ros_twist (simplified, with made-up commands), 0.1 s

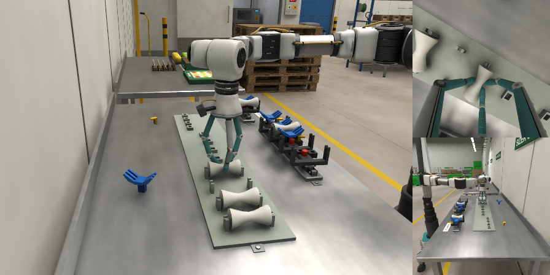R 638 -266 37, 0 0 -100, -39 -92 0, 20, tips 0 -21 200, 10 9 198, -11 9 198. Base. Camera 1128 384 438, -52 -77 -37, -84 55 2

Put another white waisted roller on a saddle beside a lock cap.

twist: {linear: {x: 0.002, y: 0.002, z: 0.079}, angular: {x: 0.00, y: 0.00, z: 0.00}}
gripper: {position: 0.004}
thumb: {thumb_x: 0.000, thumb_y: 0.000, thumb_z: 0.000}
index: {index_x: 0.000, index_y: 0.000, index_z: 0.000}
middle: {middle_x: 0.000, middle_y: 0.000, middle_z: 0.000}
cmd_vel: {linear: {x: 0.000, y: 0.000}, angular: {z: 0.00}}
